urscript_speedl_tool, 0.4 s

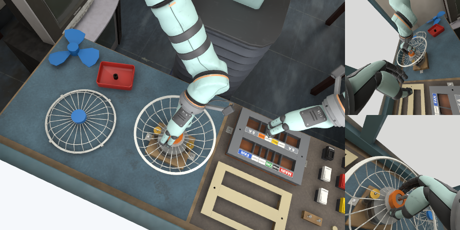R 75 621 187, -1 100 0, -68 0 -73, 49, tips 13 9 105, 20 70 106, 6 70 106. L 309 504 174, 0 100 0, 96 0 26, 22, tips 12 -22 105, 20 -57 106, 5 -57 105. Base. Camera 756, 10 93 37, 99 -11 0

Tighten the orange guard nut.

speedl(in_tool([-0.001, 0.002, 0.001, 0.01, 0.01, -2.03]), a=5) # right
rq_move(102) # right
set_thumb([0.000, 0.000, 0.000]) # right
set_index([0.000, 0.000, 0.000]) # right
set_middle([0.000, 0.000, 0.000]) # right
speedl(in_tool([0.000, 0.000, 0.000, 0.00, 0.00, 0.00]), a=5) # left
rq_move(185) # left
set_thumb([0.000, 0.000, 0.000]) # left
set_index([0.000, 0.000, 0.000]) # left
set_middle([0.000, 0.000, 0.000]) # left
set_base([0.000, 0.000, 0.000])
